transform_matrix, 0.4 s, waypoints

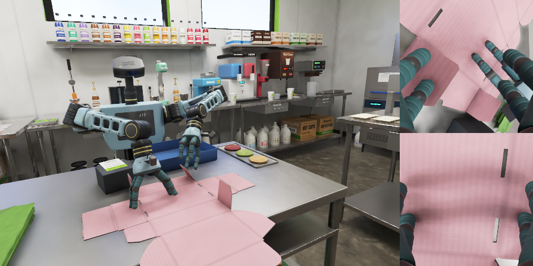R 667 -65 22, 37 5 -93, 12 -99 0, 112, tips 19 -66 131, 19 66 131, -19 66 131, -19 -66 131. L 586 95 87, 56 -44 -71, 56 -44 71, 70, tips 19 43 131, 19 -43 131, -19 -44 131, -19 43 131. Base. Camera 1343 -209 390, -88 41 -24, 43 90 -5
right matrix: 0.921 0.125 0.370 0.667 0.116 -0.992 0.046 -0.065 0.372 0.000 -0.928 0.022; gripper: 0.112; thumb: 0.019 -0.066 0.131; index: 0.019 0.066 0.131; middle: -0.019 0.066 0.131; ring: -0.019 -0.066 0.131
left matrix: 0.618 0.556 0.556 0.586 0.786 -0.436 -0.437 0.095 -0.001 0.707 -0.707 0.087; gripper: 0.070; thumb: 0.019 0.043 0.131; index: 0.019 -0.043 0.131; middle: -0.019 -0.044 0.131; ring: -0.019 0.043 0.131
base: 0.000 0.000 0.000

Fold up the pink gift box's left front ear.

right matrix: 0.920 0.126 0.371 0.669 0.118 -0.992 0.043 -0.065 0.373 0.004 -0.928 0.012; middle: -0.019 0.049 0.136; ring: -0.019 -0.052 0.135
left matrix: 0.611 0.561 0.558 0.589 0.792 -0.429 -0.435 0.066 -0.004 0.708 -0.707 0.055; thumb: 0.019 0.044 0.131; middle: -0.019 -0.042 0.131
